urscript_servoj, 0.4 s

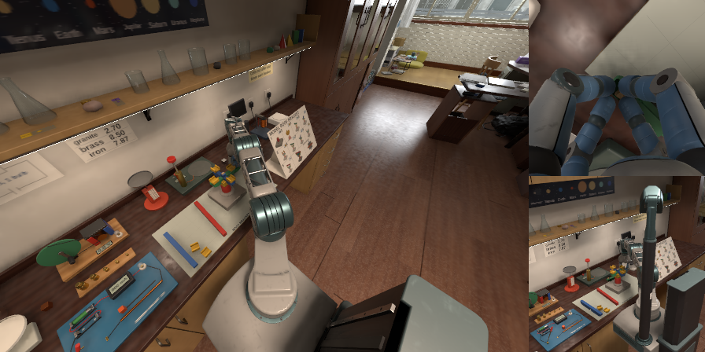R joints 46 -17 70 38 -1 72 -122, 654 -374 55, 0 0 -100, -8 100 0, 13, tips 0 -16 157, 16 0 157, 0 16 158, -16 0 158. Torso joints 565. Base. Camera -5 104 778, 47 -51 -72, -74 -68 0
servoj([0.7980, -0.3047, 1.2219, 0.6677, -0.0091, 1.2528, -2.1324])
rq_move(235)
set_thumb([0.000, -0.016, 0.157])
set_index([0.016, 0.000, 0.157])
set_middle([0.000, 0.016, 0.158])
set_ring([-0.016, 0.000, 0.158])
set_torso([0.565])
set_base([0.000, 0.000, 0.0000])

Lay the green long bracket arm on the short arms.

servoj([0.7958, -0.3080, 1.1973, 0.6728, -0.0010, 1.2711, -2.1352])
rq_move(236)
set_thumb([0.000, -0.016, 0.158])
set_index([0.016, 0.000, 0.158])
set_middle([0.000, 0.015, 0.158])
set_base([0.000, 0.000, -0.0001])
